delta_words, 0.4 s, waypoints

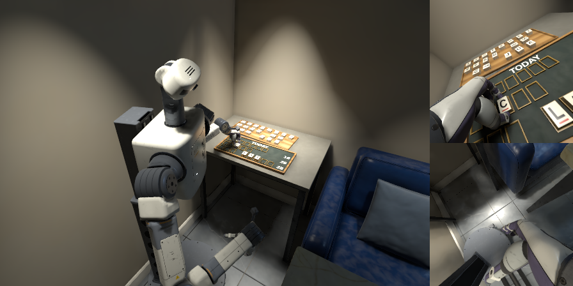R 75 949 653, -65 62 43, 71 69 8, 96, tips 15 -12 123, 21 106 124, 4 106 125, -13 107 122, -28 104 102. L 133 879 1334, 18 98 -10, -56 2 -82, 20, tips 15 -23 125, 15 -71 125, 7 -45 63, -10 -43 56, -22 -42 50. Base. Camera 1672, -1 54 84, 100 2 0

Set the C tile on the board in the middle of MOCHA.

L right 1 up 17 tipaway 1 tipleft 1 open 9t500507500i500495500m500501506r500501503l500501503 B500500500
